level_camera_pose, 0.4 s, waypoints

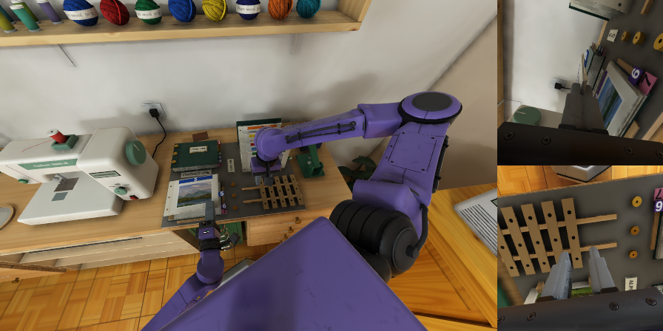R 53 549 329, -4 100 -3, -98 -4 -18, 27. L -142 583 243, -13 0 99, 9 100 2, 4. Base. Head -31 54. Camera 1424, 0 81 59, 100 0 0
R513637332496600497402496482027 L465646311487500599509600502004 B500500500 E500500

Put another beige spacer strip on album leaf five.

R516659332500600500401500487027 L465646311487500599509600502000
